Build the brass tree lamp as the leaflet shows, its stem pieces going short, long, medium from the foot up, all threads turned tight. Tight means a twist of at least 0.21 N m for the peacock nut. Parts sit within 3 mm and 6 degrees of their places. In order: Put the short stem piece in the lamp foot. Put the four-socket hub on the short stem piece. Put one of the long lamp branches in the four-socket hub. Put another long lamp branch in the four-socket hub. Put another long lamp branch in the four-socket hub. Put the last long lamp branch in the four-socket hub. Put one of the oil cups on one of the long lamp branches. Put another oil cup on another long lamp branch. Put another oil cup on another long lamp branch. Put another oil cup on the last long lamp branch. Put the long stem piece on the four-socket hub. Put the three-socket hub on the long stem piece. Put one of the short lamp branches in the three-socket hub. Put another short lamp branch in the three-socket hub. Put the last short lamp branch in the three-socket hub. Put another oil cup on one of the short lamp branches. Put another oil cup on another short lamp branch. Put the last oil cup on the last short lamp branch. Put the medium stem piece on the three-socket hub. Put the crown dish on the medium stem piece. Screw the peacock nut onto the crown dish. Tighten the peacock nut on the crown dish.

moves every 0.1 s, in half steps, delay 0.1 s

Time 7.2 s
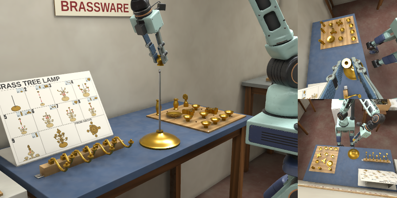C513 R507531557532586541578501438028e571459508

R496508495
R499508496
R501510498
R499510498501500502500
R499510498
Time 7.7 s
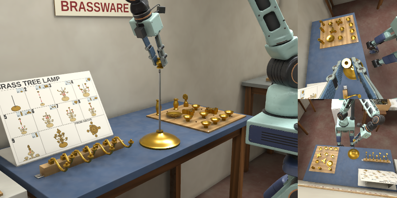C513 R507533556531586541579501438028e571459507

R500508500
R500506500
R500508500
R500510500
R500508500
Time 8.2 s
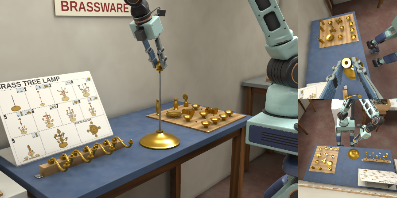C513 R507535556531586541579501438028e570459507

R500504500
hold
R500500500
hold
R500504500
R500528500
R500558500
